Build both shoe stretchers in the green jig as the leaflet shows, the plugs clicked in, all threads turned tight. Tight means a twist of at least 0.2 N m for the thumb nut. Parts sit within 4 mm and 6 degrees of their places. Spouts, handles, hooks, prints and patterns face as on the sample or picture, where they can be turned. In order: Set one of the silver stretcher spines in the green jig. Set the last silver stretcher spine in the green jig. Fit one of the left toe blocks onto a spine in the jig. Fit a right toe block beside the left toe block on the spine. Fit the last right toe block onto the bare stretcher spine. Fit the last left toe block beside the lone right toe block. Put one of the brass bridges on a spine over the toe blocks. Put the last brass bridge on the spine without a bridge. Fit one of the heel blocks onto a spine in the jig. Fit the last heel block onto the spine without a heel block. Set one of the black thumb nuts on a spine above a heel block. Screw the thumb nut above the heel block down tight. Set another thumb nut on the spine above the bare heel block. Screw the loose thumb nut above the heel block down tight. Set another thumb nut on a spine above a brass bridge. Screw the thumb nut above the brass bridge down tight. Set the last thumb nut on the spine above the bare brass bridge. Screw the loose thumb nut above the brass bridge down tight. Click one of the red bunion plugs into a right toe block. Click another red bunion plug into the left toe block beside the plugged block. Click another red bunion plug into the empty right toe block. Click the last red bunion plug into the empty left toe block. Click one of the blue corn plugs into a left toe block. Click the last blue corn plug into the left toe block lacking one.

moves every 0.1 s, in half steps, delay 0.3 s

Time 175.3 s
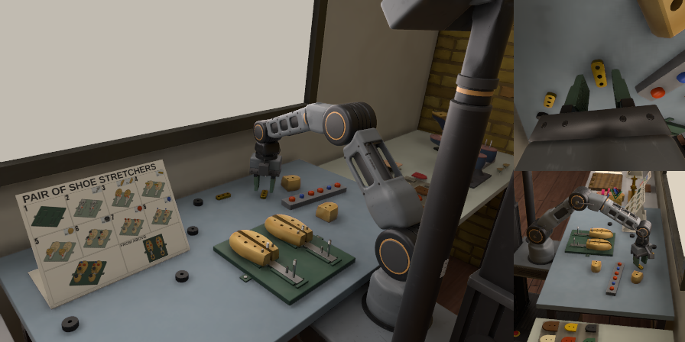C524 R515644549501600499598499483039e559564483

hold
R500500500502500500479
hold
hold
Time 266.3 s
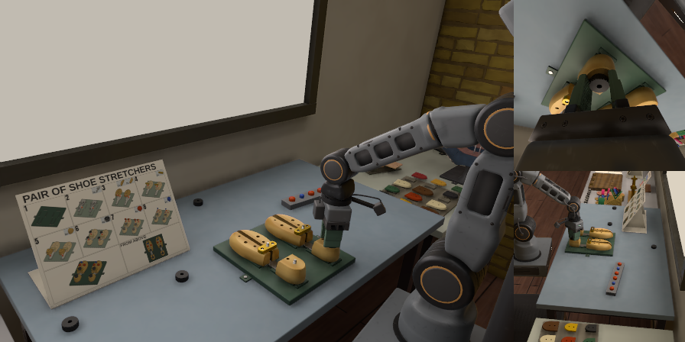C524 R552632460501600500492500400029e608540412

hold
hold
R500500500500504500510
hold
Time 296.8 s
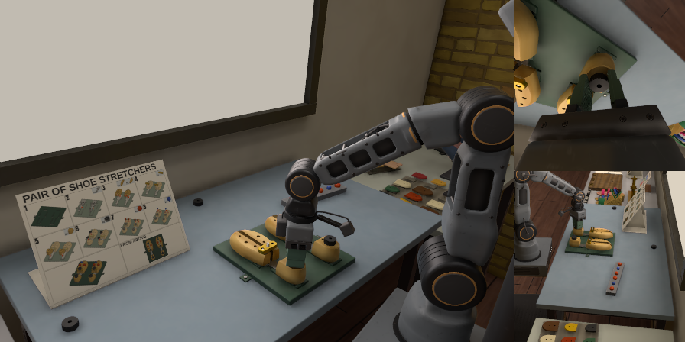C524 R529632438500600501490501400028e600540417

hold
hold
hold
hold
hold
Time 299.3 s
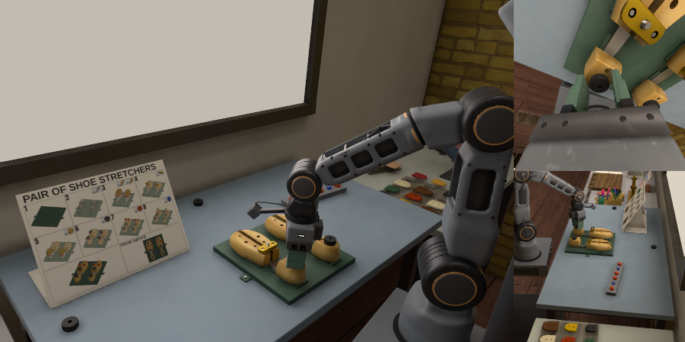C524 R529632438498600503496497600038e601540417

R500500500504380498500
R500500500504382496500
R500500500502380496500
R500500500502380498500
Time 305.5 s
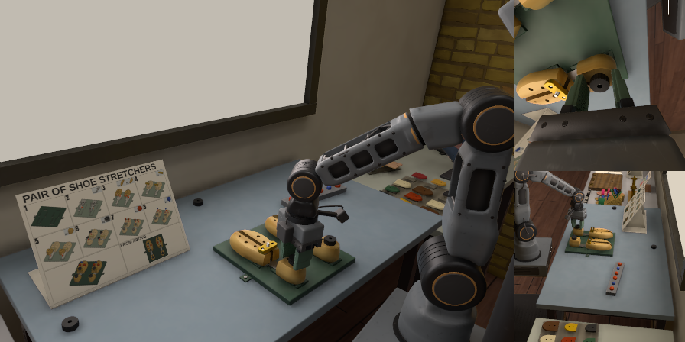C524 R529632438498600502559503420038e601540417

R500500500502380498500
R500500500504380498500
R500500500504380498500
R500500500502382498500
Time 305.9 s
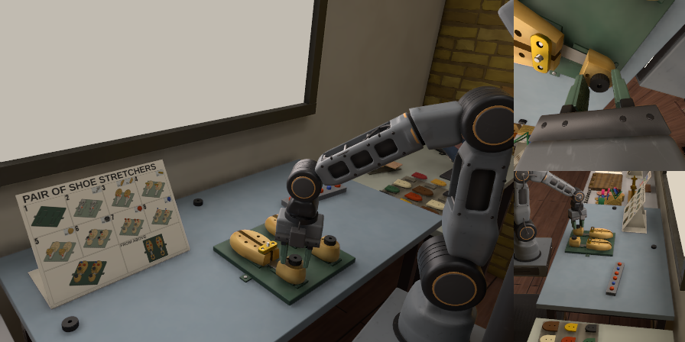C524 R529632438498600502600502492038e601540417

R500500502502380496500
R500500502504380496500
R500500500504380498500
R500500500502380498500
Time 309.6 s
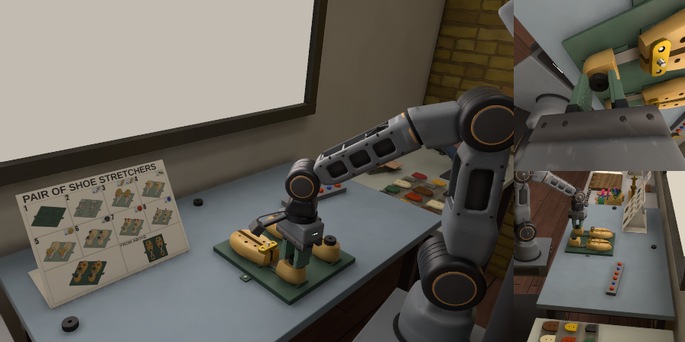C524 R529632438501600501454499589028e600540417

R498500502500618504500
R498500502500618504500
R498500502500620504500
R498500502500620504500
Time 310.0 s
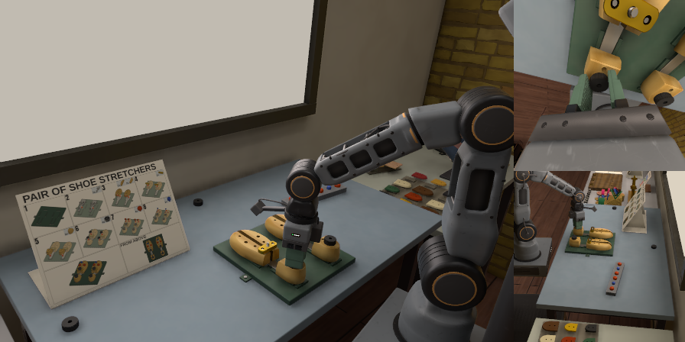C524 R529632438500600501537499593028e601540417

R498500502500618506500
R498500502500618506500
R498500502498620506500
R498502502498618506500
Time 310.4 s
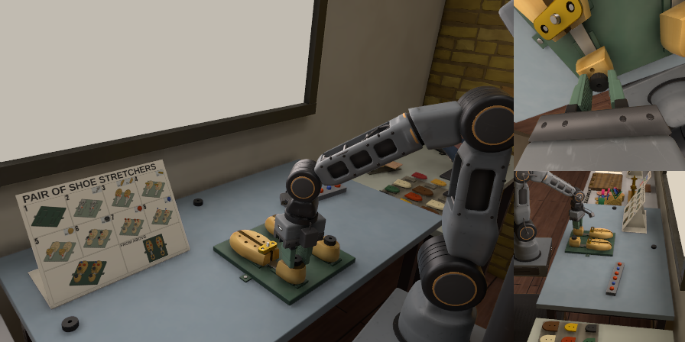C524 R529632438500600502594500533028e601540417

R498502502500620506500
R498502500500620504500
R498502500502620506500
R498502500502618506500
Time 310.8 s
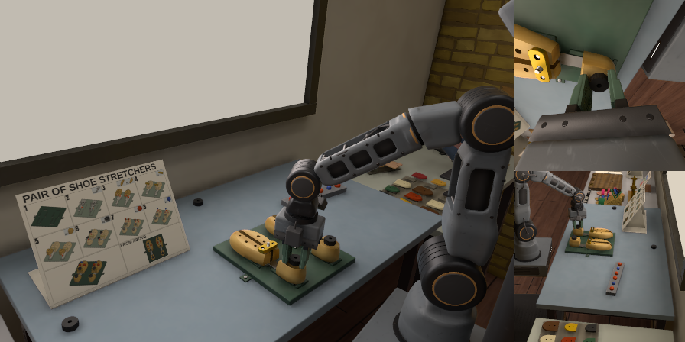C524 R529632438500600501588501452028e601540417

R498502502502612506500
R500500502502572504500
R500500500504528504500
hold
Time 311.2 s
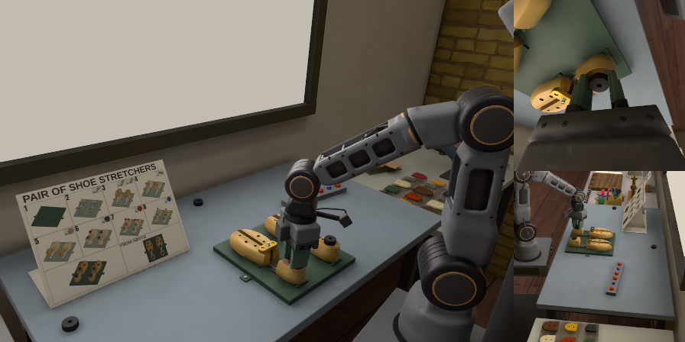C524 R529632438500600501521501402028e600540417

hold
R500500502502500502510
hold
hold
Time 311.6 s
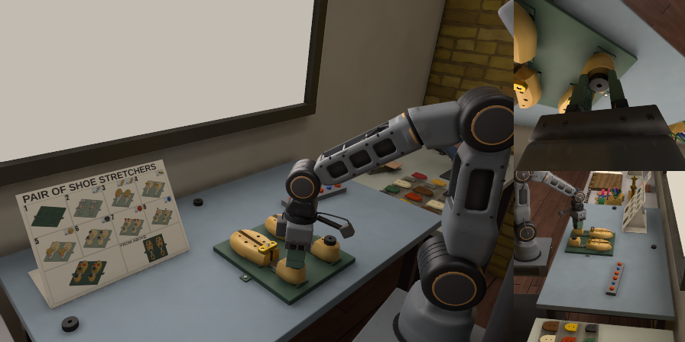C524 R529632438499600501489501401028e601540417

R500500500
R500500500502492500500
R500500500502454500500
R500500500504412498500
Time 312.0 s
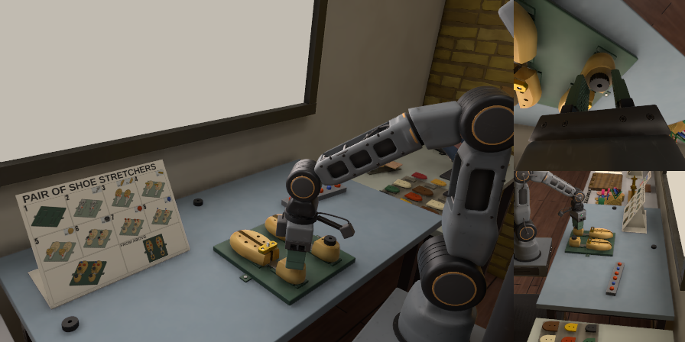C524 R529632438499600501489501401038e601540417

R500500500504390498500
R500500500502386498500
R500500500502384498500
R500500500502384498500
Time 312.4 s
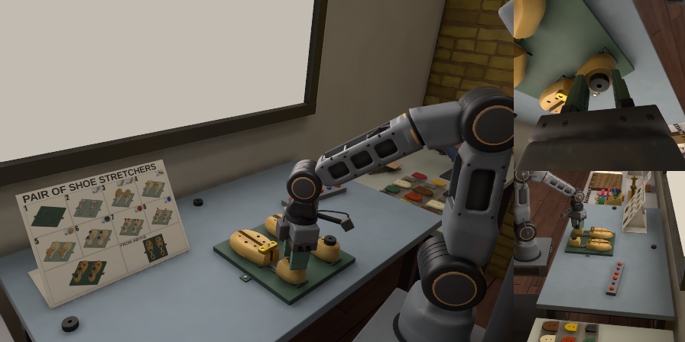C524 R529632438499600503530503405038e601540417

R500500500502386498500
R500500502502386498500
R500500502504386498500
R500500500504386498500
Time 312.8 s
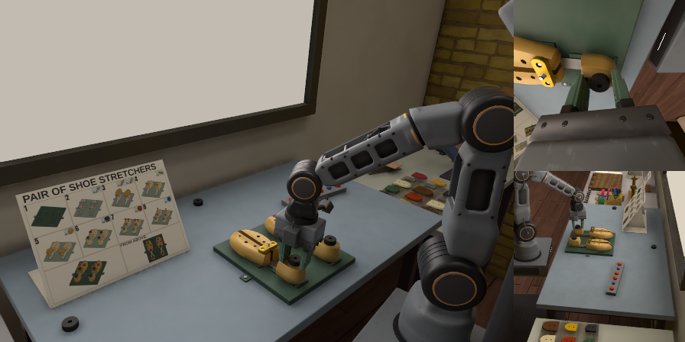C524 R529632438498600502590503457038e601540417

R500500500504384496500
R500498500502386496500
R500500500502386498500
R500500500502384498500
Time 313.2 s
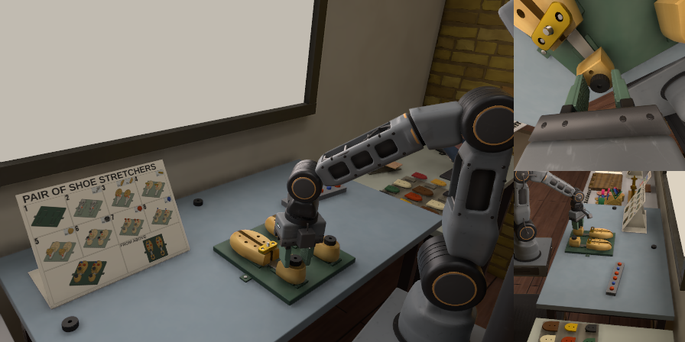C524 R529632438498600502593501537038e601540417

R500500500504386498500
R500500500504386498500
R502500500502386498500
R500500500502386496500
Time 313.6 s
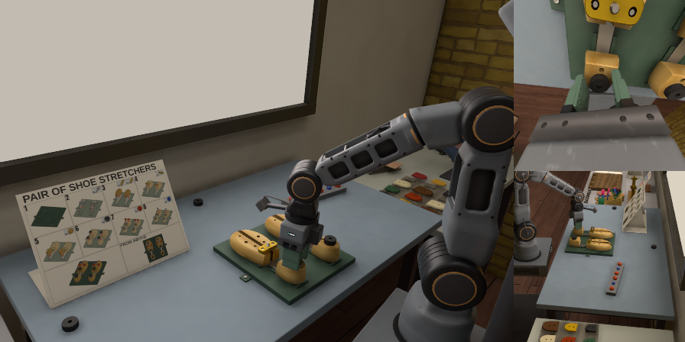C524 R529632438498600502536499593038e601540417

R500500500504384496500
R500500500504384498480
R500500500502384498500
R500500500502394498500
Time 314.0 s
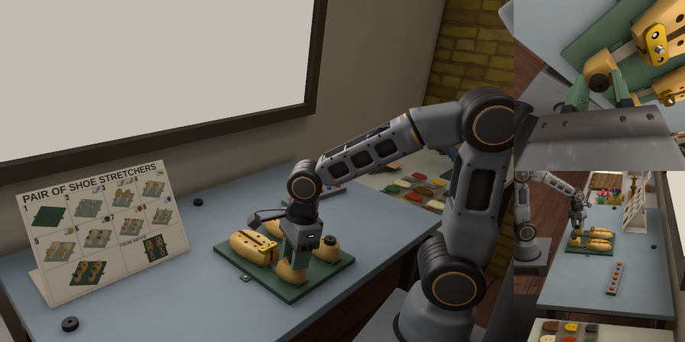C524 R529632438498600502457497590038e601540417

R500500500502432498500
hold
R498500502500496500500
hold
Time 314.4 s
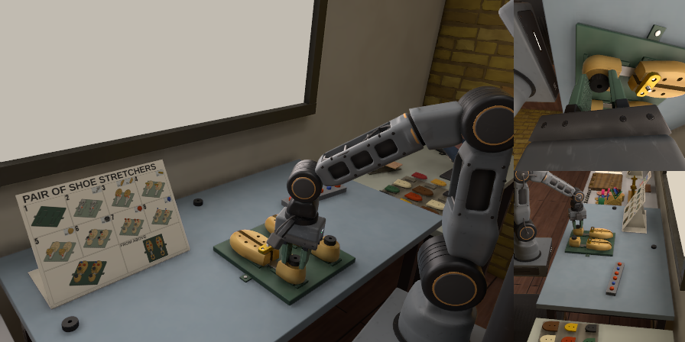C524 R529632438498600502406498534029e601540417

hold
hold
R498500502500546502500
R498500502498590502500
R498500502498612502500
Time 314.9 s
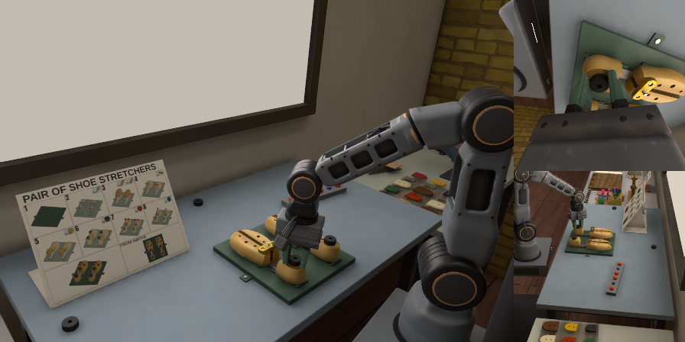C524 R529632438498600502404498530029e601540417

R498500502498616504500
R498500502498618504500
R498500500498618504500
R498500500498618504500
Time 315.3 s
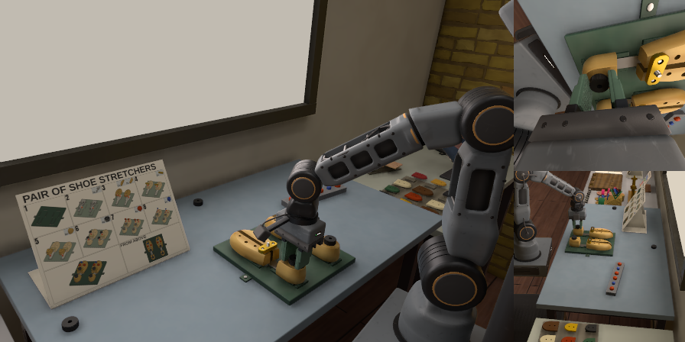C524 R529632438499600502438497578029e601540417

R498500500498618506500
R498500500498614506500
R498500500498614506500
R498500500498618506500
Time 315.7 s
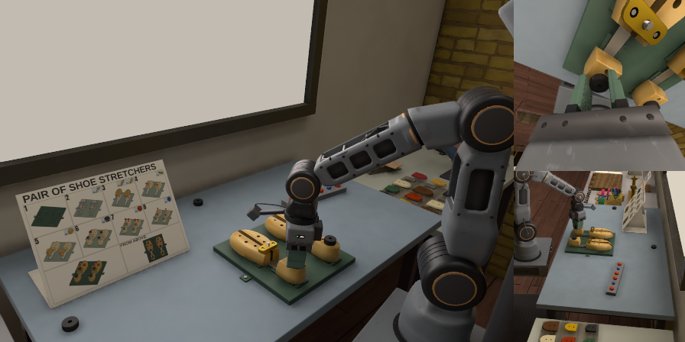C524 R529632438500600502517498599029e600540417

R500500500496620504500
R502500498496620504500
R500500498496624504500
R500500500496626504500
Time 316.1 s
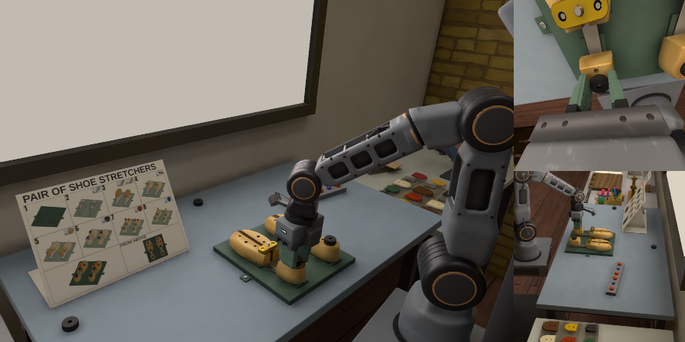C524 R529632438498600503581500558028e601540417

R498500500496624504500
R498500500496622504500
R498500500496624504500
R498500500498624506500
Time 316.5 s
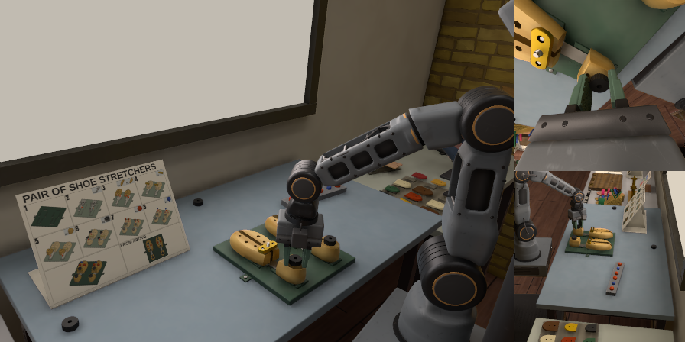C524 R529632438499600503598501481029e601540417

R498500500498624506500
R500500502498624504500
R500500502498614504500
R500500500500580502500
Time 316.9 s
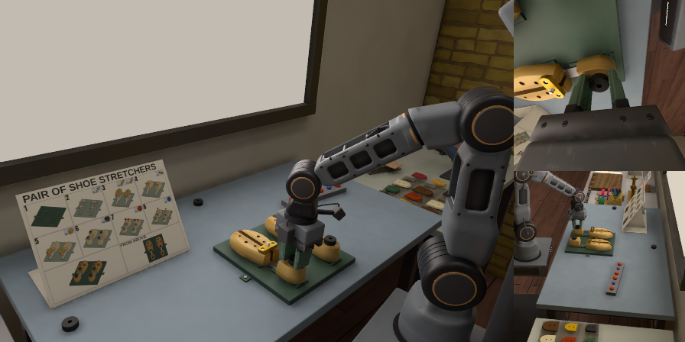C524 R529632438499600502553502415029e601540417

hold
hold
hold
R500500500502506500510
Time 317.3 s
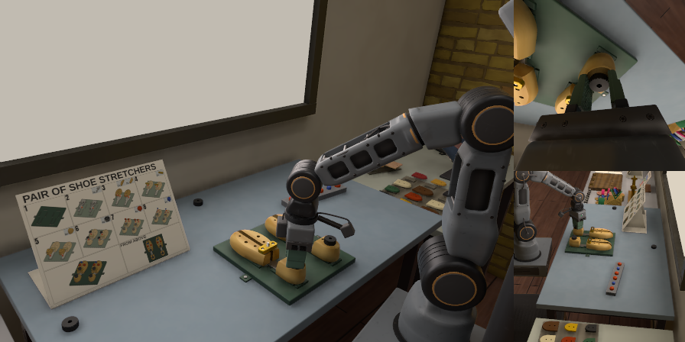C524 R529632438499600502493501400028e601540417

hold
hold
hold
hold
hold
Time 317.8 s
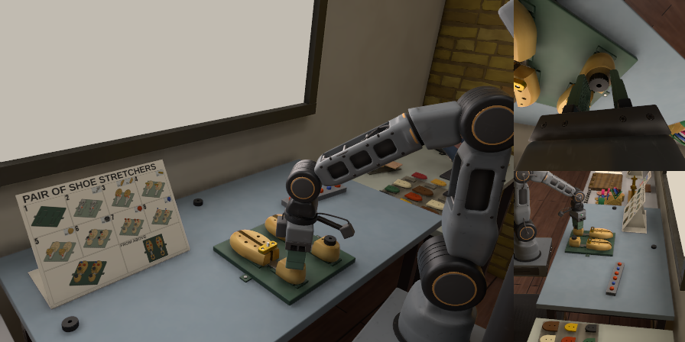C524 R529632438499600502491502400038e601540417

R502488500
R502472502500500500512
R504440508500498500500
R508416518500494500500
R523414545500484500500
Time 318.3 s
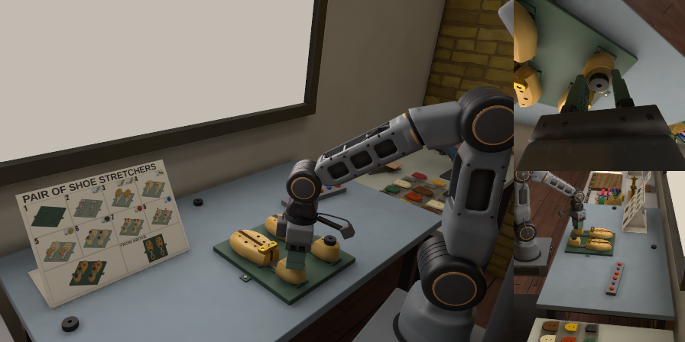C524 R529632438499600502490502401038e601540417

R538430573500474500500
R551462597500466498500
R559486610500462498500
R563500618500458498500
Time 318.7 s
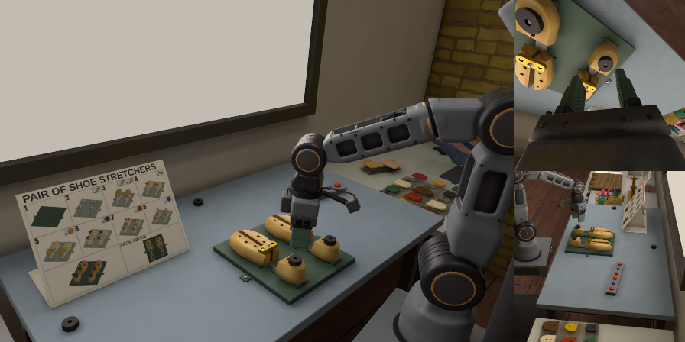C524 R531617442498600502495502400050e608540415

R565502620502456498500
R565502622502454496500
R565502622502452496500
R565502622500448498500
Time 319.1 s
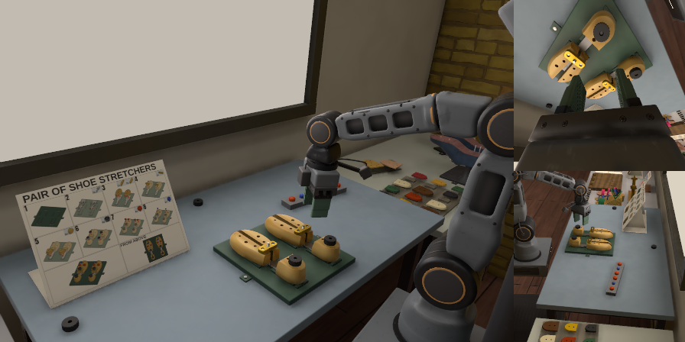C524 R543611464498600501521501402050e608540412

R565502620502446498500
R565502622502442498500
R565504622502440498500
R565504622500436498500
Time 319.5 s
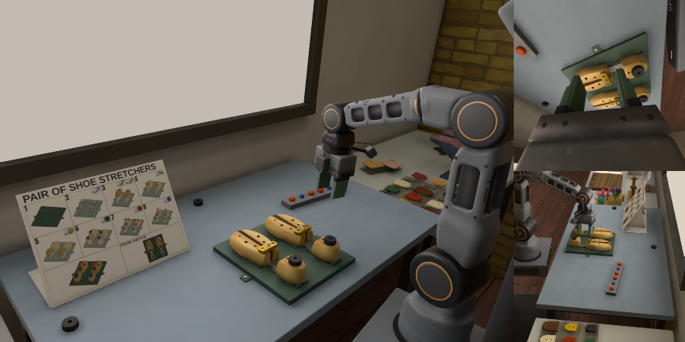C524 R556611488499600500553501415050e601540419

R567504622502434498500
R565504622502432498500
R563504620500432498500
R557510608500436498500
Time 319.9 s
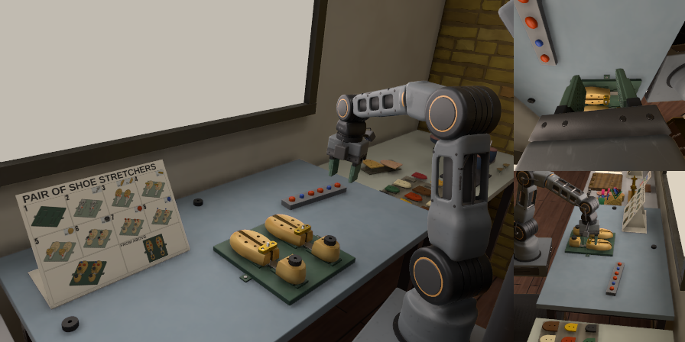C524 R569611513499600500583500444050e597542435

R550518593502444498500
R534524563502460498500
R519526535502478498500
R506518514500492500500
